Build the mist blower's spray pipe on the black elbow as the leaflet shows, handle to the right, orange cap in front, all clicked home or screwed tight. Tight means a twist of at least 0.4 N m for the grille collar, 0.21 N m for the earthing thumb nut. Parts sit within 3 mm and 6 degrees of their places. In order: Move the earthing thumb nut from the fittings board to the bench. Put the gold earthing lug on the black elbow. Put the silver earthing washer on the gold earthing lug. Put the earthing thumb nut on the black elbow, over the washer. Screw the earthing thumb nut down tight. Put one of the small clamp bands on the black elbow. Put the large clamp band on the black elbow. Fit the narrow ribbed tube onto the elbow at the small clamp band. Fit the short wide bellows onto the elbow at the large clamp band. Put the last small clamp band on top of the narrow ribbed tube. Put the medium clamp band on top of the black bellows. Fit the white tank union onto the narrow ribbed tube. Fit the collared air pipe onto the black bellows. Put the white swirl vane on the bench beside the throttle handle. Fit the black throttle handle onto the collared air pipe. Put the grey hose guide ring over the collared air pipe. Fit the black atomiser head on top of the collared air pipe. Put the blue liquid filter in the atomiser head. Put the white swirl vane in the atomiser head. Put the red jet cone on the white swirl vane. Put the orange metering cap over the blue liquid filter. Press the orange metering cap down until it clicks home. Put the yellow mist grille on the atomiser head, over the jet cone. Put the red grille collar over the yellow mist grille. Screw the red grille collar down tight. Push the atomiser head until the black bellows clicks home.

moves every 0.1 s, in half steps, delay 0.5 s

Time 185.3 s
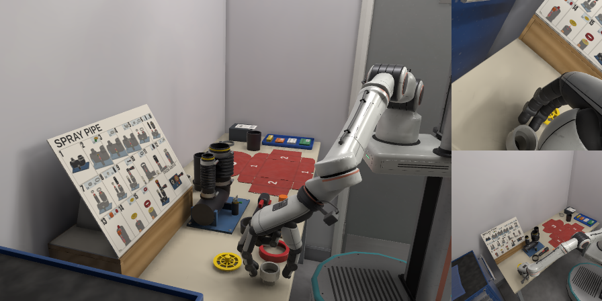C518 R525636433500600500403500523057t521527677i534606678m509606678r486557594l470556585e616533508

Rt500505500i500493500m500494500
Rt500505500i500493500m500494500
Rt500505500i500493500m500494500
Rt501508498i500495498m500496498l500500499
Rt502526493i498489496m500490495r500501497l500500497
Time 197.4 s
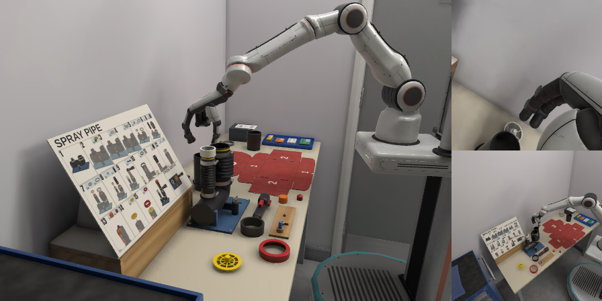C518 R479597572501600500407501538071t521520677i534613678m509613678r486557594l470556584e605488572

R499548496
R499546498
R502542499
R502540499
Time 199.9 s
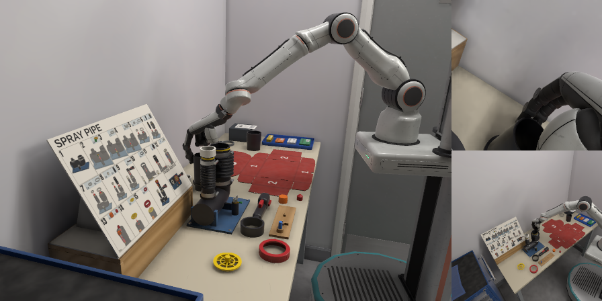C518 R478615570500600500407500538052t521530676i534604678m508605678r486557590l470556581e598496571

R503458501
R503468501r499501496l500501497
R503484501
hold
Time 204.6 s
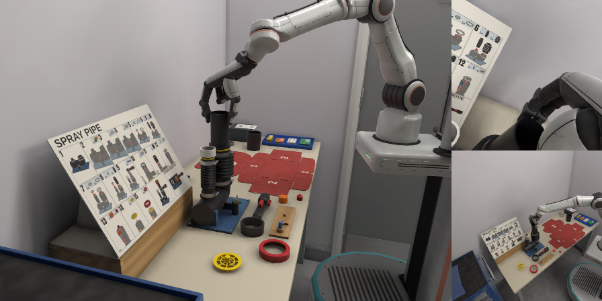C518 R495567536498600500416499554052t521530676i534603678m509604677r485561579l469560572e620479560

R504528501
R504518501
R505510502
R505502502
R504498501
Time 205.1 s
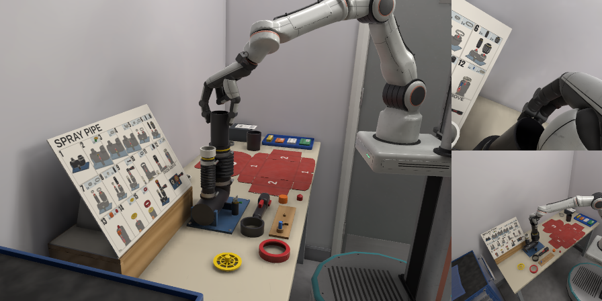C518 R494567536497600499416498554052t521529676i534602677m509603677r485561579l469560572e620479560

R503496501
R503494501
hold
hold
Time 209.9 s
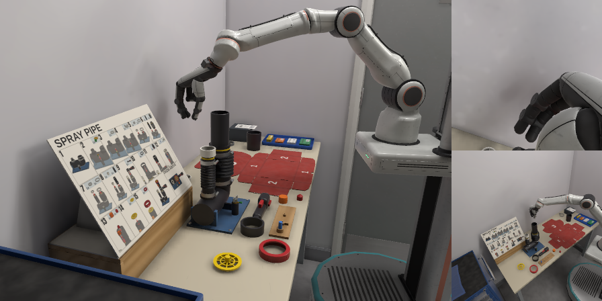C518 R466576578495600503415494552016t522548676i534586678m509585678r486557593l470555584e603491572

R489602523502500506500
R494576513
R498554505
R500526500
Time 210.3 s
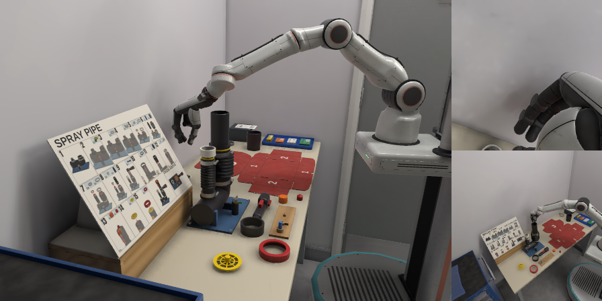C518 R461603585493600506415491551017t521548677i533585678m509586678r486557594l470556584e594501574

hold
hold
hold
R503498501
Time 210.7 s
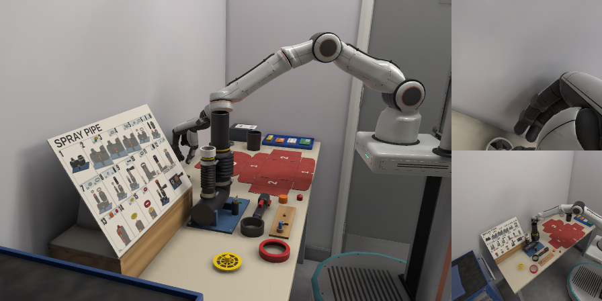C518 R459623589491599506415489551017t521548677i533585678m509586678r486557594l469556585e587512575

hold
R503506501500498500500
R501522502500494500500
R501536502500492500500
R501544504499490503500
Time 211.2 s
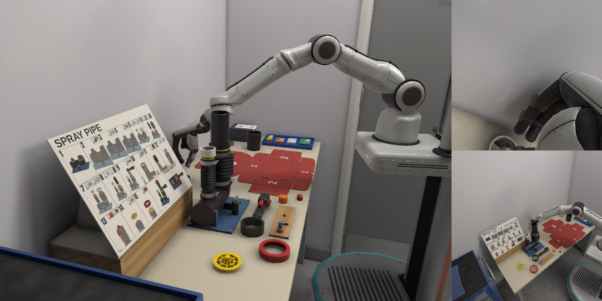C518 R459625589490599507415488551017t521548677i533585678m509586678r486557594l469556585e586514575

R501540502499492503500
R501534502
R502522499
hold
hold
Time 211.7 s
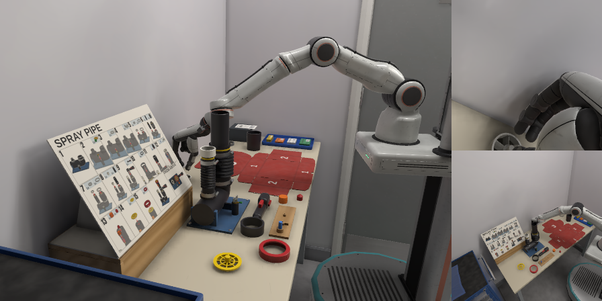C518 R458629589490599506413488548017t521548677i533585678m509586678r486557594l469556585e585516576

hold
Rt500505500i500494500m500495500
hold
Rt500505500i500493500m500495500
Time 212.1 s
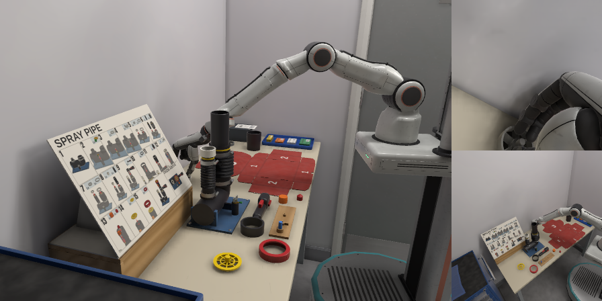C518 R458637590489599506411488544016t521548677i533585678m509586678r486557594l469556585e583520577

Rt500505500i500493500m500495500
Rt500505500i500493499m500500499
Rt500505500
Rt501503499m500497499
Rt501508497i499495498m500493498r500500497l501500497
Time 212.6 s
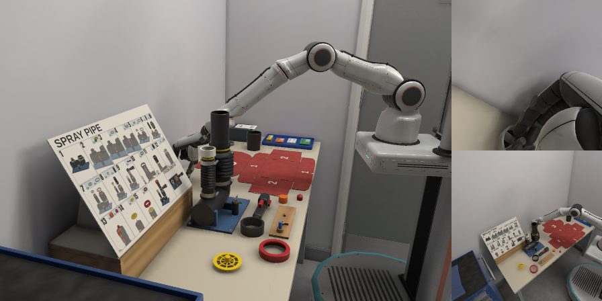C518 R458637589489599506411488545009t521552677i534581679m509582678r486557594l469556585e583520577

Rt502513495i498493497m500490497r500500496l501501496
Rt502514495r500500496
Rt502514495i498494498r500500496l501501496
Rr500500496
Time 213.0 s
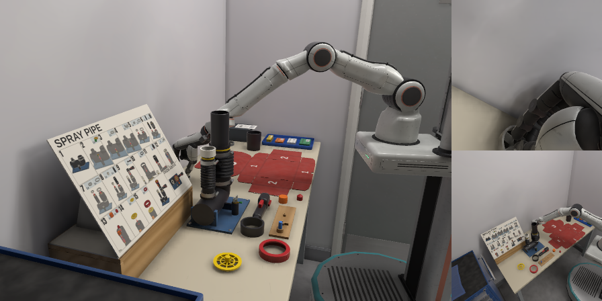C518 R458637589489599506411487545001t521556677i534575679m509581678r486557594l469556585e583520577

R503492501r500501496l501501497
R503478501r500501496l500501497
R503464501
R503458501r500501496l500501497
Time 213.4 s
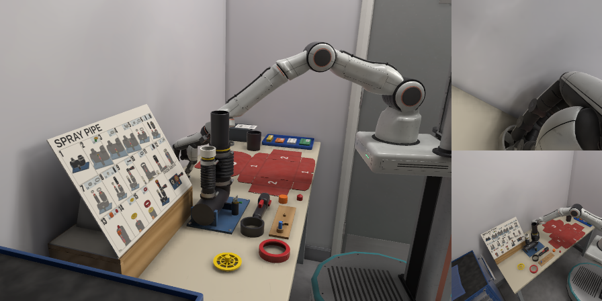C518 R458637590489599506411487545000t521557676i534573678m509579678r486557590l470557581e583520577

R503468501
R503486501r500501497l500501497
Rr499502498
hold
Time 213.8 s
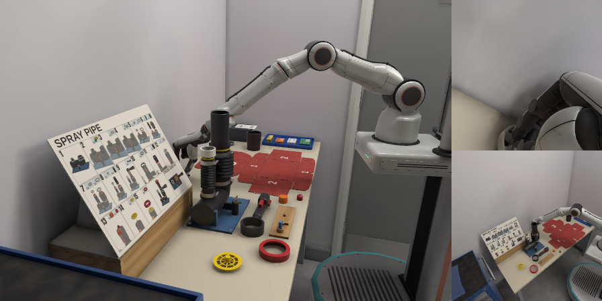C518 R458633590489599506411487545000t522557676i534574678m509578678r486558584l470558576e584518577

hold
R502474499r500502499
R502446499
R502414499
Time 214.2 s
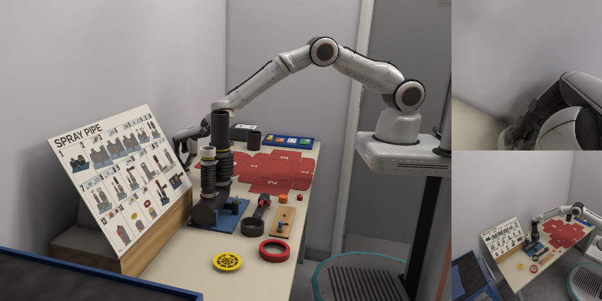C518 R458629590489599506411487545000t522557676i534574678m509578678r486559581l469559573e585515577

R504396501502498499500
R509380497
R522380490
R551392475500498500500
R579414460
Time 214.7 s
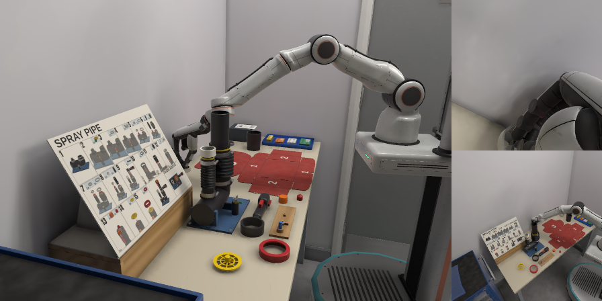C518 R458624589489599506411487545000t522557676i534574678m509578678r486561579l469559572e587513577

R599442449
R605460445501500497500
R613468442501498497500
R613470442501498497500
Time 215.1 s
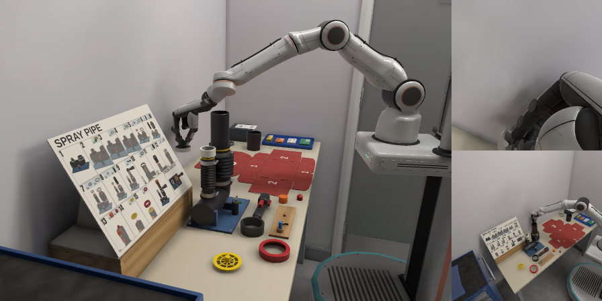C518 R461598588488599506411486544000t522557676i534574678m509578678r486561579l469559572e598495576

R613476442
R613488442501500496500
R608518446501498496500
R599552451501498497500
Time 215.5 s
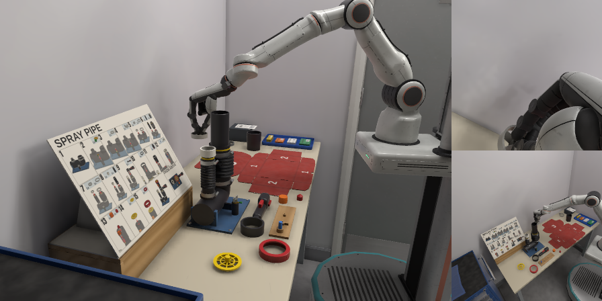C518 R479586578487599507411485543000t522557676i534574678m509578678r486561579l469559572e612482573

R583584459
R569604466
R562614471501498496500
R558610472501498497500
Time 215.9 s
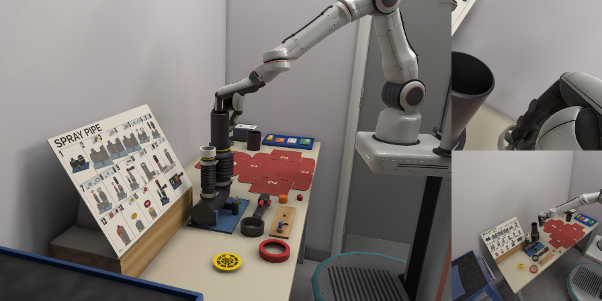C518 R503581565486599508411484542000t522557676i534574678m509578678r486561579l469559572e631471570

R554602474
R547590478t500513495m499492496
R531570486
R515548495
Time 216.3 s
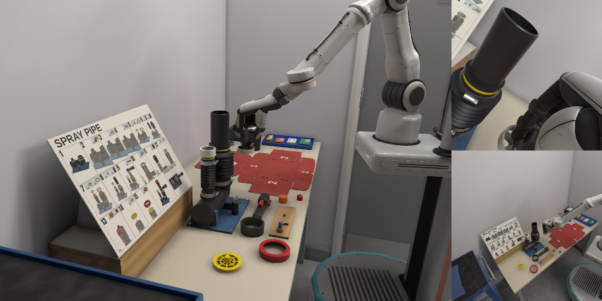C518 R522600554486599509410484541000t522557676i534574678m509578678r486561579l469559572e633472565

R506526500
hold
hold
hold
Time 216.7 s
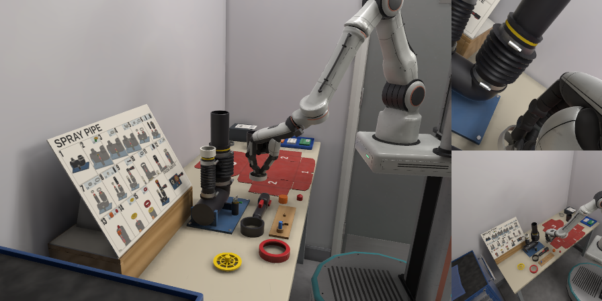C518 R532620549487599509410484540000t522557676i534574678m509578678r486561579l469559572e626476559

R503490501500498500500
R503484501
R503498501
R501520502500498500500
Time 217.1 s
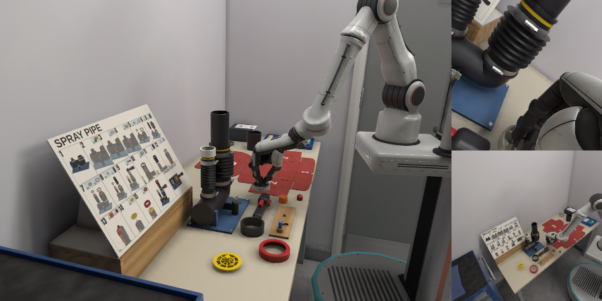C518 R534627548487599509410484540000t522557676i534573678m509578678r486561579l469559572e621479556

R501534502
R501536502
R503534501
R503530501
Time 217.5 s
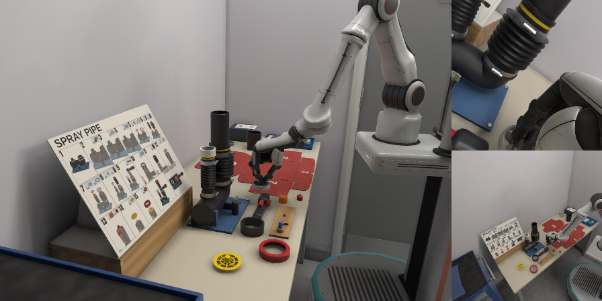C518 R534625548487599509409484539000t522557676i534573678m509578678r486561579l469559572e622479557

R503516501
hold
hold
R501504504
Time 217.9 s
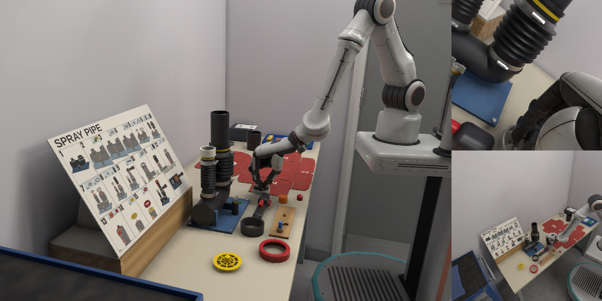C518 R534631548487599509409484538000t522557676i534573678m509578678r486561579l469559572e618482555

R501510502
R503508501t499513496i499495499
hold
Rt499511496i499497498m500493497
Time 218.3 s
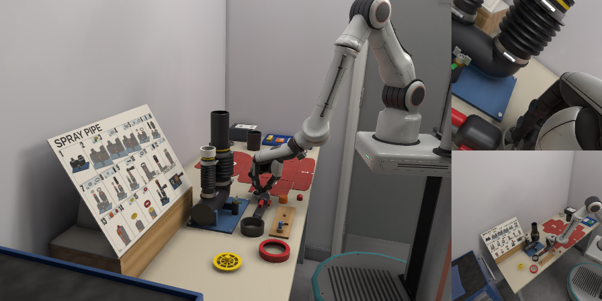C518 R534636548487599509409484538000t522557676i534573678m509578678r486561579l469559572e615484553

Rt499512496i499496498m500492497
Rt499510497i499497499m500494498
Rt500503499i500499500m500498499
Rt500499500i500500501m500500499
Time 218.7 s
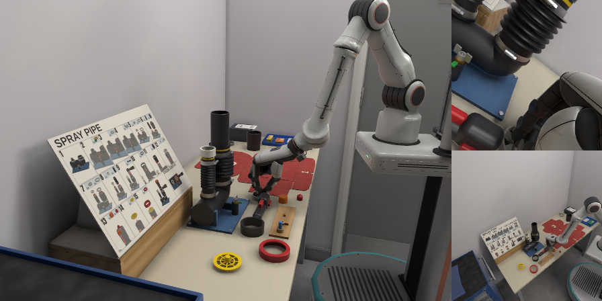C518 R534637548487599509409484538000t522557676i534573678m509578677r486561579l469559572e614485553

Rt500498500i500501500m500501499
Rt500498500i499502500m500502500
Rt500497500i500503499m500502500
Rt500494500i501510500m500506500r500499502l500499502
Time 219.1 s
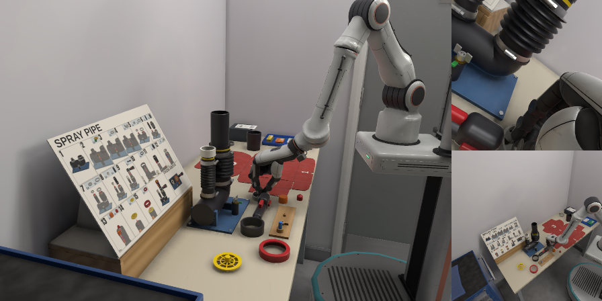C518 R534637548487599509409484538000t522558676i534573678m509579678r486561579l469559572e614485553

Rt500490500i501516498m500509500r500500505
Rt500488501i501516498m500509501r500497508l501497507
Rt500489502i499506500m500503501r500499504l501498504
R501496502t500491502i499499501m500497500r500496506l501498507
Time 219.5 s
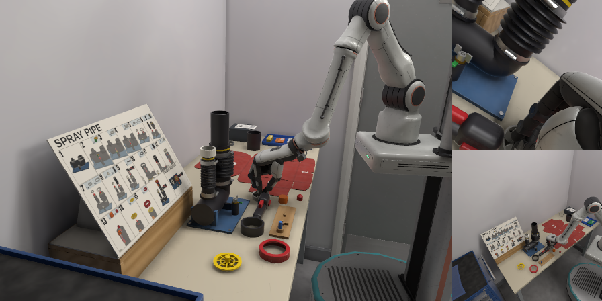C518 R534637548487599509409484538000t521556676i534573679m509581677r486561579l469559572e614485553

R501478502t500492502i499496501r500498507l501499506
R503458501
R503448501t500503500
R501454502t500506499l500500501
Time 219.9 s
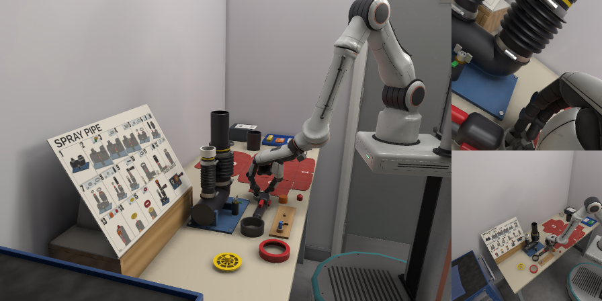C518 R534637548487599509409484538020t521548675i535589677m509590678r486559586l469557577e614485553

R501472502t500506499
hold
Rt500502500
hold
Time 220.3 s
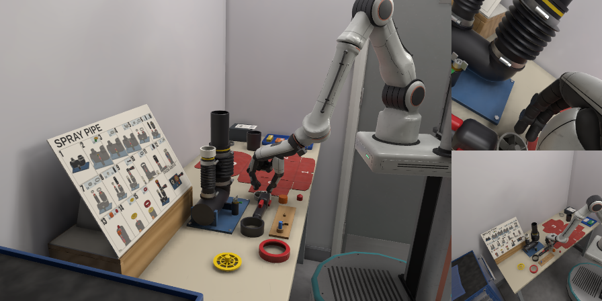C518 R534631548487599509409484538025t521540677i534586678m509586678r486557593l470555584e617482554

hold
hold
Rt500498501i500503501
Rt499485503i501518504m500510503r500500504l501500502
Rt499463504i499538504m499525505r499503537l502497520
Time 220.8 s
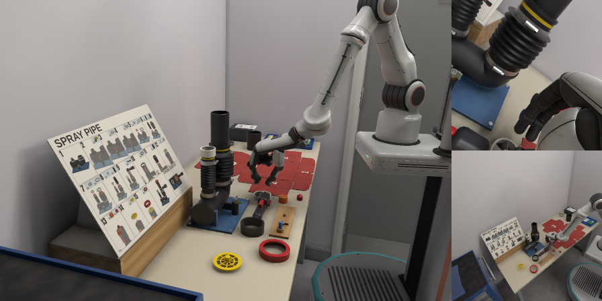C518 R534626548487599509409484538018t521547677i534586678m509586678r486557593l469555584e622479557

Rt500452500i498546500m498544503r495539572l499513554
Rt501455495i496541495m497545499r495573570l491559565
Rt501473494i497524494r496585536l488586538
Ri498511497m499519496r501554506l493568506
Rt500496499r501524497l499533492
Rr501507498l500513494
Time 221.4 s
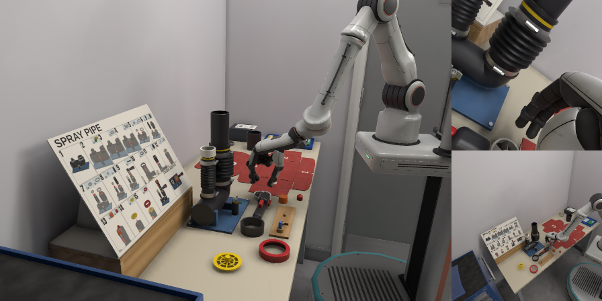C518 R534626548487599509409484538069t520520681i534616683m509605682r486556619l471552599e622479557

Rl500507496
hold
R504492494t500505501i500491501m500494500r500494500l500495503
R512478481498502501500t500510501i500486501m500489500r500488500l500490505
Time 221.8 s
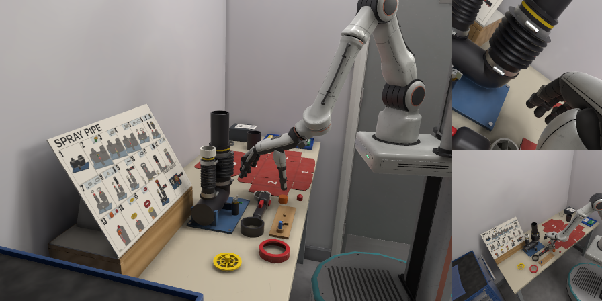C518 R534626548487599509409484538136t522486676i530648677m506644680r481643674l460634652e622479557

R522470456497506499500t500515501i500487500m500488500r500488500l500489505
R531472427498508494500t500513500i500489500m500488500r500488500l500489504
R528474401495512493500t500512500i500488500m500488500r500487500l500491503
R512472387495514493500t500512500i500488500m500488500r500487500l500492502
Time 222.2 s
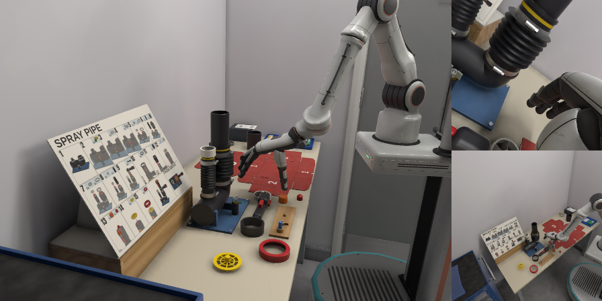C518 R534626548487599509409484538136t522485675i530648677m506649678r482649672l461644647e622479557

R485476384495514491500t500506500i500495500m500488500r500495500
R454480387495512491500t500504500i500496500m500495500r500495500
R436482394493512492500t500504500m500496500r500496500
R431482398493512492500t500510500i500494500
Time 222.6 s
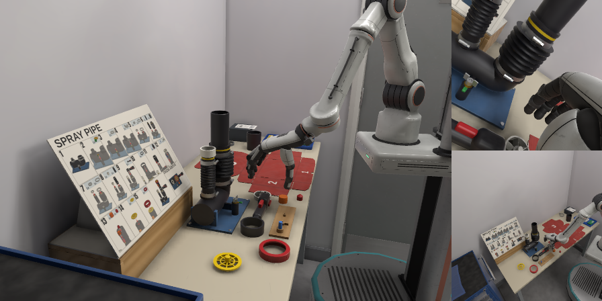C518 R539620532489599507412487545104t522503677i530627678m506631678r482630672l461628654e628477552

R439496409494510494500t500501500i500499500
R454522432492510496500t500499500i500501500
R473540461493508498500
R488546485496506499500
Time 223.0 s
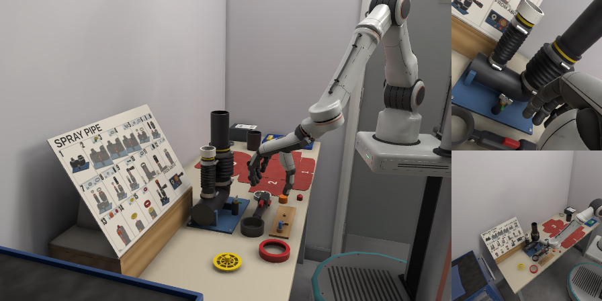C518 R533616510494600506416492553089t522511677i530620678m506621678r482623672l461623655e626482543

R498534501
R501516504
hold
hold
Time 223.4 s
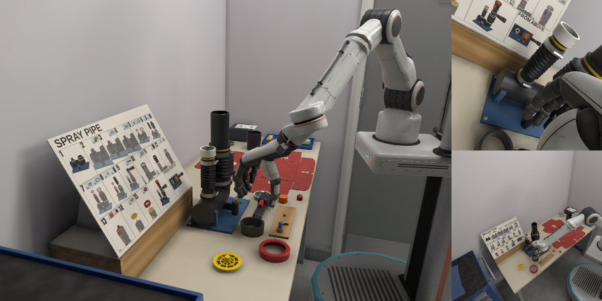C518 R521620492501600501421500562084t522514677i530619678m506619678r482620672l461623655e614498532

hold
R498516501500506500500
R496536501500514500500
R496548501500514500500
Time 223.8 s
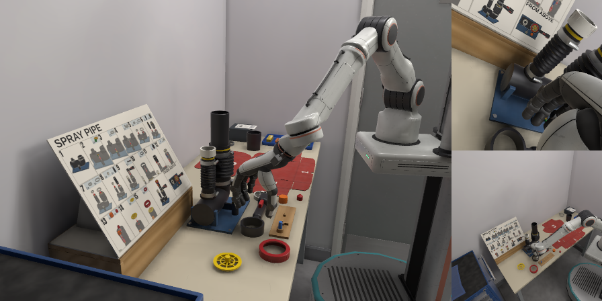C518 R520625491500600501422500562084t522514677i530619678m506619678r482620672l461623655e613500530

R496546501499510503500
R499542503499506503500
R503532501500502500500
R503516501
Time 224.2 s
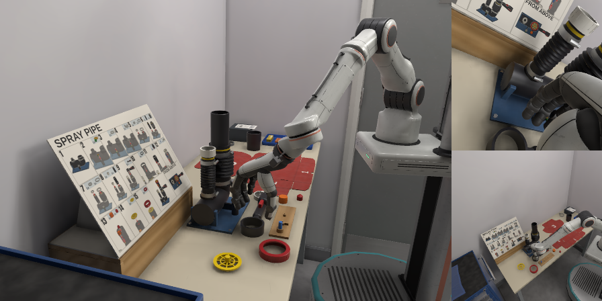C518 R520627491501600501424500565084t522514677i530619678m506619678r482620672l461623655e612502530

R503504501
hold
hold
Rt500505500i500494500m500494500r500494500l500496500
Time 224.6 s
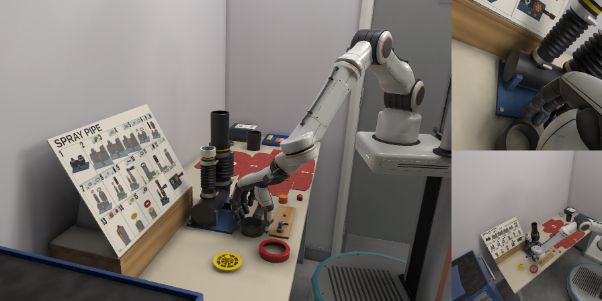C518 R519638491500600500429500570084t522514677i530619678m506619678r482620672l461623655e608511526

Rt500511500i500489500m500489500r500489500l500490500
Rt500512500i500488500m500488500r500488500l500490500
Rt500504500i501500500m499500500r500495500
Rt500510498i500496499m500499499l500497500
Rt501528495i499488498m500494498r500497500
Rt503542490i499478496m500488497r500495499
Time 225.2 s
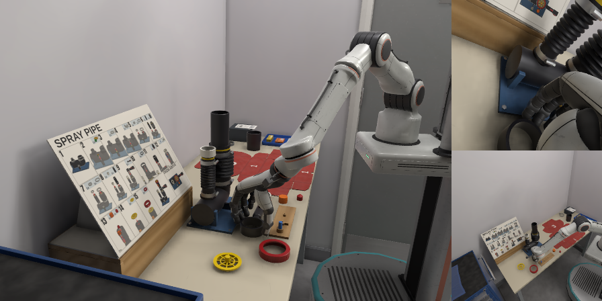C518 R519639491500600500429500570082t522515677i530618678m506618678r482619672l461622656e608511526

Ri499477496m500487497r501494499
Rt502543489i499474495m501484497l500497500
Rl500496500
R501488502i500474495r500495500
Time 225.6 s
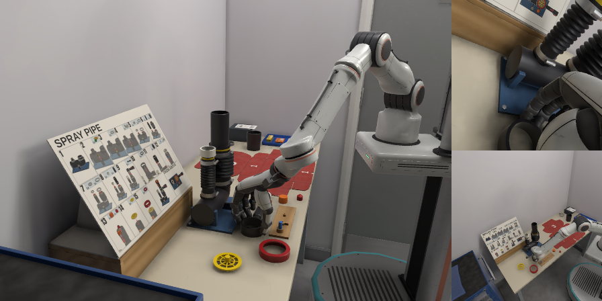C518 R519639491500600500428500570068t522522677i530611678m506612678r482610673l461612656e608511526

R501472502t502543488
R503462501
R503460501r499495499
R503470501
